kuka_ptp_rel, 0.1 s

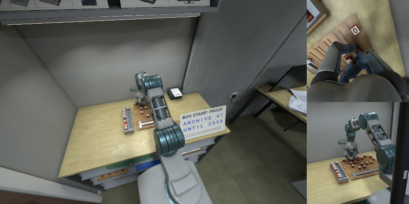R joints -8 3 52 70 0 58 82, 711 69 37, 0 0 -100, 23 -97 0, 23, tips 0 -20 157, -23 0 97, 0 22 158, 15 0 128. Torso joints 579. Base. Camera 19 143 753, 68 -17 -71, -24 -97 0

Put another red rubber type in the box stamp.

PTP_REL {A1 0.01, A2 -0.01, A3 0.14, A4 -0.15, A5 0.00, A6 0.01, A7 0.01}
GRIP(23.5)
